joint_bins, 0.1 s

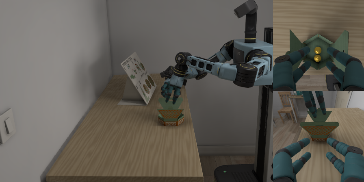R joints 51 17 -52 82 95 -51 40, 530 117 95, 8 92 -37, 100 -9 0, 35, tips 19 -26 131, 19 26 131, -19 26 131, -19 -25 131. L joints 88 60 -78 101 80 -85 123, 548 283 127, 31 -3 -95, -11 -99 0, 35, tips 19 25 131, 19 -26 131, -19 -25 131, -19 25 131. Torso joints 614. Base. Camera 691 1773 633, 2 -96 -29, -100 0 -6

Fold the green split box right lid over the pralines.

127 129 128 130 126 130 131 80 128 128 128 128 128 128 128 128 128 128 128 128 134 108 126 115 133 108 133 64 128 125 128 128 133 127 128 132 128 128 125 128 128 128 128 128
